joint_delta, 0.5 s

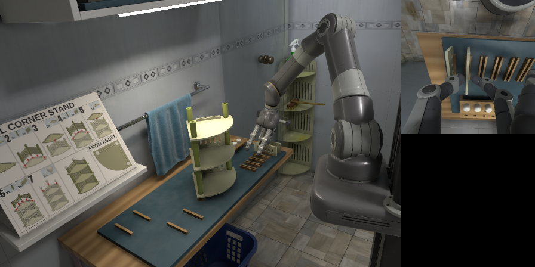R joints 76 41 29 104 -33 39 -121, 434 -445 82, 16 -4 -99, 25 97 0, 15, tips 0 -20 176, 30 125 157, 0 18 178, -30 125 157. Torso joints 710. Base. Camera 100 949 802, 40 -82 -42, -91 -40 -9

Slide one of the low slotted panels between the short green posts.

R495511493500497485508494t500505500i500500500m500496500r500500500 B500500500
